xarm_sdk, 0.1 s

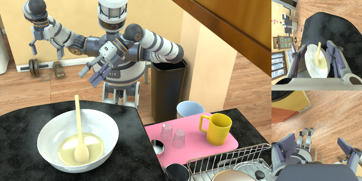R 345 -220 267, 0 0 -100, 0 -100 0, 120. L 547 63 318, 49 -63 -60, -55 31 -77, 62. Camera 1294 408 830, -79 -18 -58, -22 98 0
right.set_servo_cartesian([344.6, -220.5, 267.2, -180.0, -0.1, -0.1])
right.set_gripper_position(850)
left.set_servo_cartesian([546.9, 63.3, 317.7, -127.9, -11.3, -133.2])
left.set_gripper_position(439)

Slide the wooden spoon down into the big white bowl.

finish()
